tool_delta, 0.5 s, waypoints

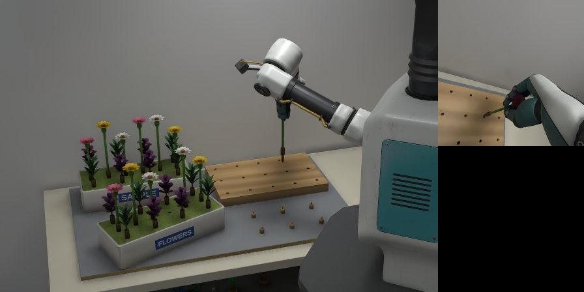R 147 785 1697, 6 100 1, 14 -2 99, 0, tips 15 40 123, 24 53 125, 5 50 123, -10 42 57, -22 41 51. Base. Camera 989, -1 46 89, 100 2 0

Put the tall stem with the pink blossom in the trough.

R585451430499500479500t501508497i499496499m500499500r500501499l501499501 B500500500
